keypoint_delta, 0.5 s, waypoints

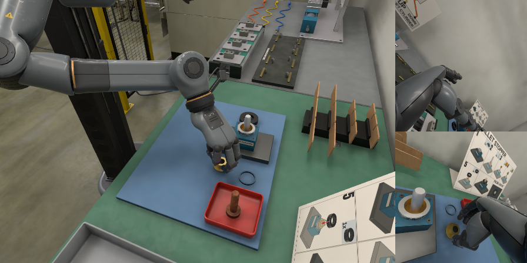R 44 462 393, 0 100 0, 54 0 -84, 38, tips 16 19 123, 26 74 125, 6 74 125, -13 40 66. L 83 224 1069, -6 -16 -98, -100 0 6, 96, tips 17 13 122, 29 -106 124, 6 -107 125, -18 -107 121. Base. Camera 1379, -2 69 72, 100 3 0

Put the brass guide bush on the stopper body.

R501521501497500505502500497t500500500i501501500m500501500r500500500 L500500500 B500500500
